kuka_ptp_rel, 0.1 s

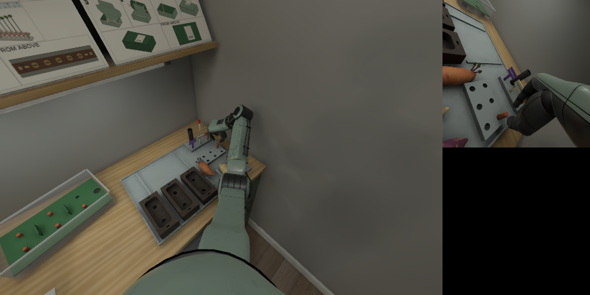R joints 25 50 58 38 -87 -78, 796 -191 97, 23 -7 -97, 58 81 8, 11, tips 20 34 148, 21 78 150, 8 52 90, -13 49 79. Torso joints 626. Base. Camera 108 -23 748, 68 -19 -71, -27 -96 0

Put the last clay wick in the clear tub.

PTP_REL {A1 0.04, A2 -0.01, A3 -0.53, A4 0.05, A5 0.40, A6 -0.35}
GRIP(11.4)
